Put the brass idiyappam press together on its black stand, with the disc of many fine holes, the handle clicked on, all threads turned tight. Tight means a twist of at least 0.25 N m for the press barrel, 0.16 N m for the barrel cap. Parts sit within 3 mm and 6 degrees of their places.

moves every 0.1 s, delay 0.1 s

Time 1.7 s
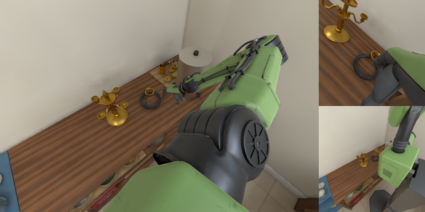C556 R516665374500600500422500563096t515488623i521606624m504606625r487607622e573559335

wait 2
Ri501500500r500489501
Ri502500500m501500500r500458494
Ri502500500m502500500r502437467
Rm502500500r503450448
Rr502479458
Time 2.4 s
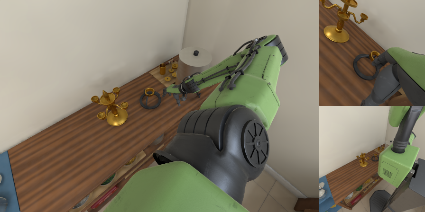C556 R516665374500600500422500563096t515488623i523605624m505606625r488550602e573559335

Rr501496480
Rr500499493
Rt500501500i500498501m500499500r500500495
R499497503500497500500t500509501i500488501m500491500r500501496
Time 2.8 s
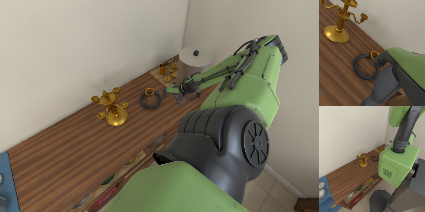C556 R516665374500600500422500563096t515488623i523605624m506606625r490539569e573559335

R499493509499492500500t500511501i500486501m500488500
R499487517498485501500t500514501i501489500m500488500
R498479522497478501500t500503501i501502500m500499500
R497470525497474501500t500515501i500495501m500493500r500500498
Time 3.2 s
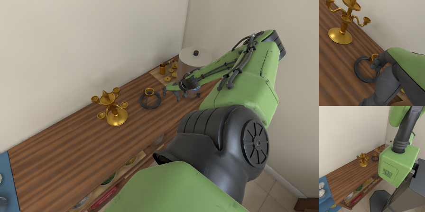C556 R516661379499600498413500550076t515501625i524591626m506594625r490540566e568554340

R497463524496472501500t500503500i500497500m500496500r500500499
R497456520495472501500t500500499i500498499m500495500r500500501
R496450516494472501500t500496499i500503499m500499500r500500501
R496447513494473500500t501515499i499494500m500491499r500500499
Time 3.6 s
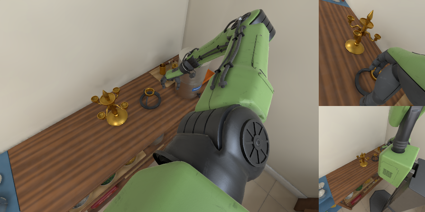C556 R515644389500600492401501511070t515505625i524590625m506589625r490540566e556544346

R496446509494474500500t500501500i500499500m500499500r501500500
R496452505494479500500i500499500r500500501
R496463501495485500500r500500501
R498478499497491500500m500502500
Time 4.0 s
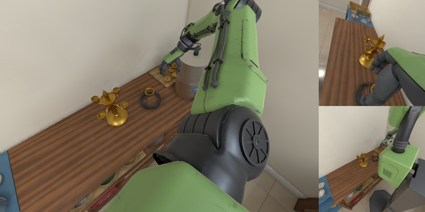C556 R513623393504599485403500477066t515507625i524588625m506588625r490540566e545538350

hold
Rt500499500
hold
hold
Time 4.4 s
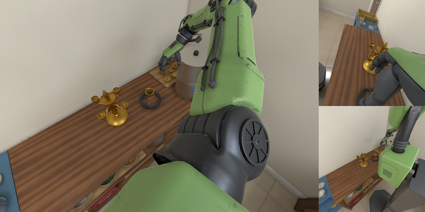C556 R513619392505599483404500472068t515505625i524588625m506589625r490540566e544537350

hold
hold
B500500504
B500500511
B500500519
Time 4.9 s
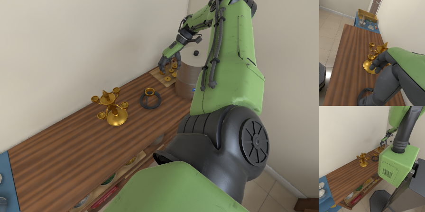C556 R513619392505598483404500472069t515505625i524588625m506589625r490540566e544537350

B500500527
R497499500 B500500534
B500500540
B500500546
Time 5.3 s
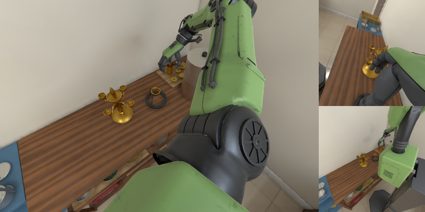C556 R513619392505598483404500472069t515505625i524588625m506589625r490540566e542537350

B500500552
R499500499500499500500 B500500558
B500500564
B500500569
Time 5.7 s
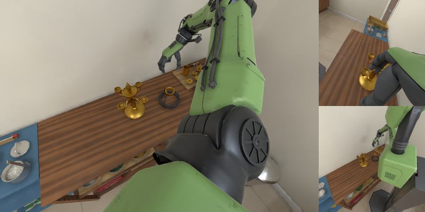C556 R512619392505599483404500471069t515505625i524588625m506589625r490540566e541537351

B500500573
R499499500 B500500576
B500500579
B500500582
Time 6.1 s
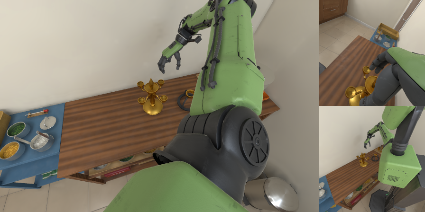C556 R512619392505598483404500471069t515505625i524588625m506589625r490540566e540537351

B500500584
R499500499 B500500586
B500500586
B500500586
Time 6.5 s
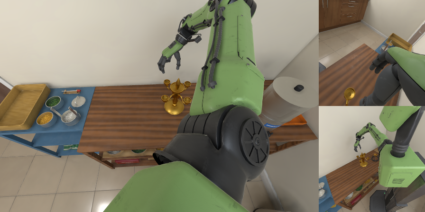C556 R512619392505598483404500471069t515505625i524588625m506589625r490540566e544537350

B500500585
B500500585
B500500582
B500500579
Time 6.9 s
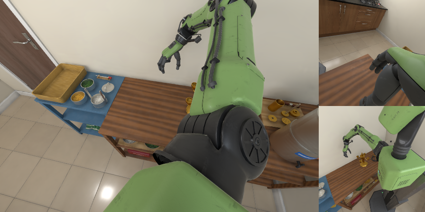C556 R512619392505598483404500471069t515505625i524588625m506589625r490540566e540537351

B500500576
B500500573
B500500568
B500500563
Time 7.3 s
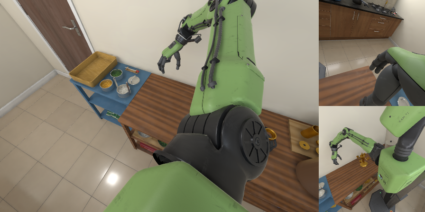C556 R512619392505598483404500471069t515505625i524588625m506589625r490540566e541537351

R501500500 B500500558
B500500552
B500500545
B500500539
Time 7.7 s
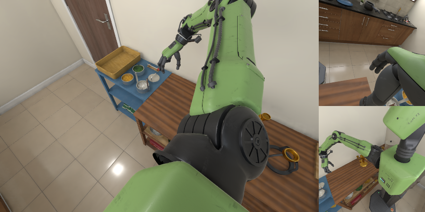C556 R513619392505598483404500471069t515505625i524588625m506589625r490540566e542537350

B500500533
R501500500 B500500526
B500500518
R502500500 B500500510
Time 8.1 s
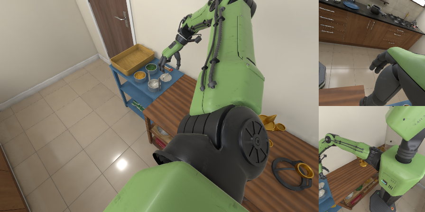C556 R513619392505599484404500471069t515505625i524588625m506589625r490540566e543537350

B499500504
B494500500
B486500500
B476500500
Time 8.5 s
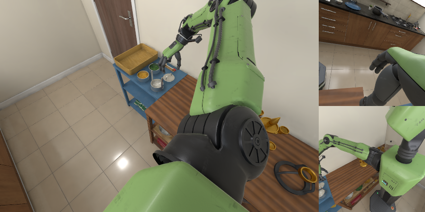C556 R513619392505598483404500471069t515505625i524588625m506589625r490540566e545537349

B467500500
B459500500
B451500500
B445500500
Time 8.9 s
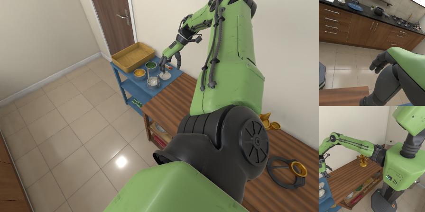C556 R513619392505598483404500471069t515505625i524588625m506589625r490540566e547537348

B440500500
B435500500
B432500501
B429500501
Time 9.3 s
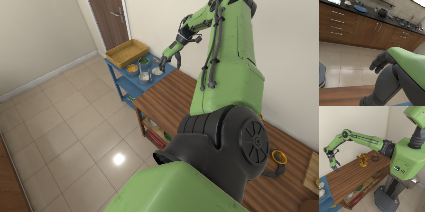C556 R513619392505598483404500471069t515505625i524588625m506589625r490540566e547537347

B428500501
B429500500
B431500500
B434500500
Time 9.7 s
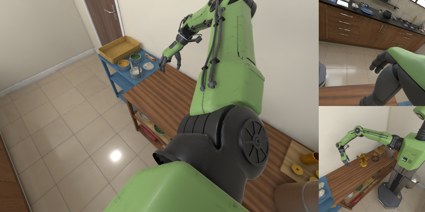C556 R513619392505599484404500471069t515505625i524588625m506589625r490540566e547537348

B438500501
B442500501
B449500500
B456500500
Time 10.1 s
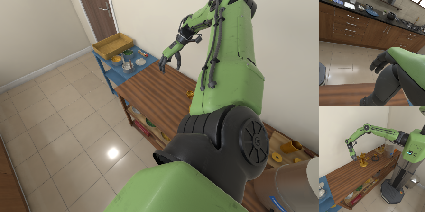C556 R513619392505599484404500471069t515505625i524588625m506589625r490540566e546537349

B464500500
B472500500
B481500500
B490500500
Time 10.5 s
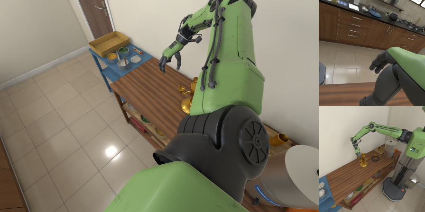C556 R513619392505599484404500471069t515505625i524588625m506589625r490540566e544537350

hold
hold
B499500500
B497500500
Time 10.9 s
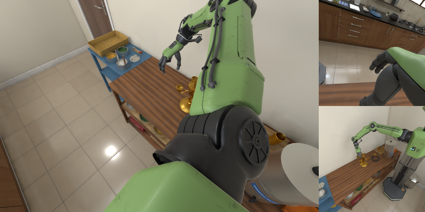C556 R513619392505599483404500471069t515505625i524588625m506589625r490540566e544537350

B496500500
B495500500
B494500500
B493500500
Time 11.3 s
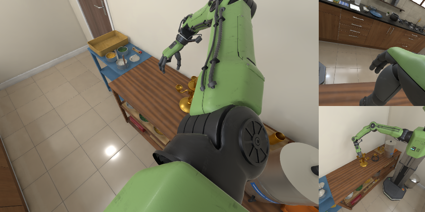C556 R513619392505599484404500471069t515505625i524588625m506589625r490540566e544537350

B493500500
B492500500
B492500500
B491500500
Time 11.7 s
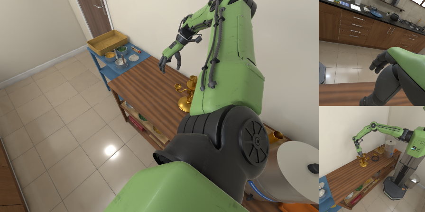C556 R513619392505599483404500471069t515505625i524588625m506589625r490540566e544537350

B490500500
B490500500
B490500500
B489500500
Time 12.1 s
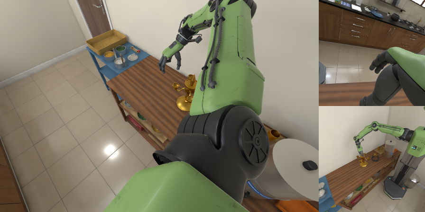C556 R513619392505599484404500471069t515505625i524588625m506589625r490540566e544537350

B489500500
B489500500
B489500500
B489500501
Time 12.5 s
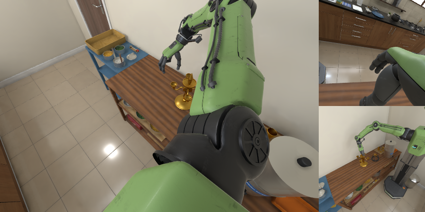C556 R513619392505599484404500471069t515505625i524588625m506589625r490540566e544537350

B489500501
B489500500
B490500500
B490500500
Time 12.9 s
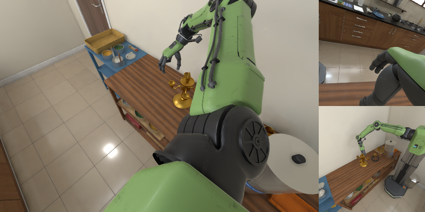C556 R513619392505599484404500471069t515505625i524588625m506589625r490540566e544537350

B491500500
B491500500
B492500500
B492500500
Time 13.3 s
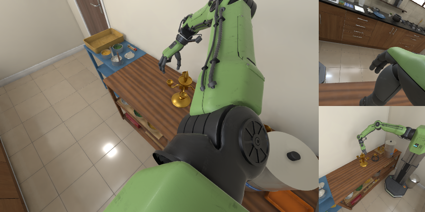C556 R513619392505599484404500471069t515505625i524588625m506589625r490540566e544537350

B493500500
B494500500
B495500500
B496500500
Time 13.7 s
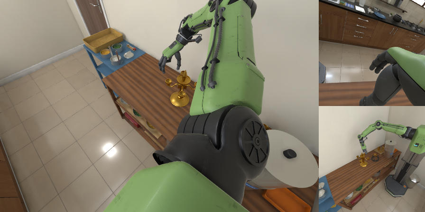C556 R513619392505599484404500471069t515505625i524588625m506589625r490540566e544537350

B497500500
B497500500
hold
hold
